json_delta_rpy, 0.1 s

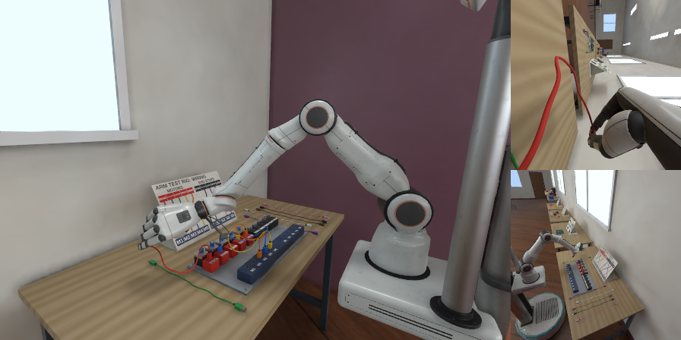R 760 357 138, 78 26 -57, -16 96 22, 0, tips 18 54 176, 22 81 179, 9 64 89, -14 60 80, -31 60 72. Base. Camera 72 791 533, 52 -83 -19, -85 -53 2

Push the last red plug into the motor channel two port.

{"arm": {"position": {"x": -19.9, "y": -16.3, "z": 17.7}, "rotation": {"roll": 0.5, "pitch": 1.7, "yaw": 4.4}}}
